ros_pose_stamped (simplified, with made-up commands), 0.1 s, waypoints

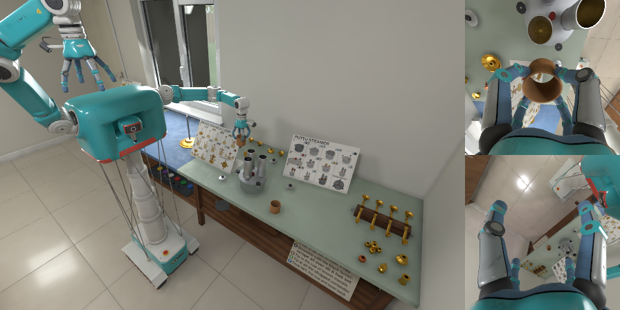R 365 -209 787, 0 0 -100, 0 100 0, 126, tips 0 -73 123, 72 0 123, 0 72 123, -72 0 123. L 464 482 328, 0 0 -100, 76 -65 0, 53, tips 0 33 122, 33 0 122, 0 -33 122, -33 0 122. Base. Camera 1149 -480 970, -51 66 -55, 79 61 0
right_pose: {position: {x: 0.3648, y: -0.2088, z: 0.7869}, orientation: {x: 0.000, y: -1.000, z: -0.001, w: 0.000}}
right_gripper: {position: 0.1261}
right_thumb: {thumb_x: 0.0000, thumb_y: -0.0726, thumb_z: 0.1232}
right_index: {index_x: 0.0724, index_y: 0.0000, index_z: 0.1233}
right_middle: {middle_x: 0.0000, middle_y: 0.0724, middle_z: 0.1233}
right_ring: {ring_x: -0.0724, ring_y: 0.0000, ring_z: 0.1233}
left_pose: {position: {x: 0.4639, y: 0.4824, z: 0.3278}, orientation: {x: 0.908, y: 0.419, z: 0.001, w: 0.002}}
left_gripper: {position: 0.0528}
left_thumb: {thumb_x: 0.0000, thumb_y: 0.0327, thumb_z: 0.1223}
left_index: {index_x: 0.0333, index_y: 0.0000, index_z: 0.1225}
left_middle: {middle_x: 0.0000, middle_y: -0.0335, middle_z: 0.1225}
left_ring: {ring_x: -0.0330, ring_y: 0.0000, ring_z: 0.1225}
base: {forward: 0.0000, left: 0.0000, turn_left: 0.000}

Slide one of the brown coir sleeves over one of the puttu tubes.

right_pose: {position: {x: 0.3645, y: -0.2091, z: 0.7870}, orientation: {x: 0.000, y: -1.000, z: 0.000, w: 0.000}}
right_thumb: {thumb_x: 0.0000, thumb_y: -0.0725, thumb_z: 0.1232}
right_index: {index_x: 0.0723, index_y: 0.0000, index_z: 0.1233}
right_middle: {middle_x: 0.0000, middle_y: 0.0723, middle_z: 0.1233}
right_ring: {ring_x: -0.0723, ring_y: 0.0000, ring_z: 0.1233}
left_pose: {position: {x: 0.5024, y: 0.4916, z: 0.3262}, orientation: {x: 0.908, y: 0.418, z: 0.004, w: -0.001}}
left_gripper: {position: 0.0391}
left_thumb: {thumb_x: 0.0000, thumb_y: 0.0060, thumb_z: 0.1098}
left_index: {index_x: -0.0045, index_y: 0.0000, index_z: 0.1024}
left_middle: {middle_x: 0.0000, middle_y: 0.0045, middle_z: 0.1023}
left_ring: {ring_x: 0.0048, ring_y: 0.0000, ring_z: 0.1023}
base: {forward: 0.0004, left: 0.0000, turn_left: 0.000}
